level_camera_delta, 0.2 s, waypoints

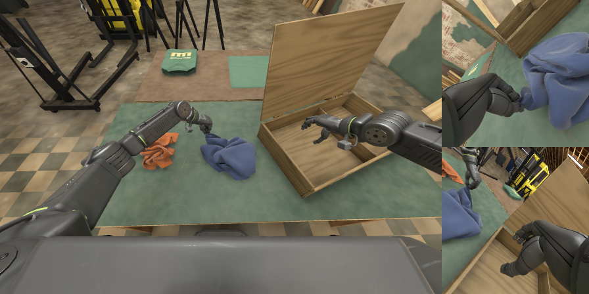R 330 426 343, -7 99 16, -41 -17 89, 52, tips 13 7 105, 18 72 105, 3 72 105, -11 72 102, -23 75 92. L -71 574 475, 0 100 0, -91 0 -41, 0, tips 13 -31 105, 18 -43 106, 3 -41 106, -10 -38 102, -23 -39 92. Base. Head 0 56. Camera 678, 0 83 56, 100 0 0

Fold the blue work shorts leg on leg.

R500500500500500500501t500500500i500500500m500500500r500500500l500501500 L493473498502498496500t509452465i497527484m502516490r500500500l500499500 B500500500
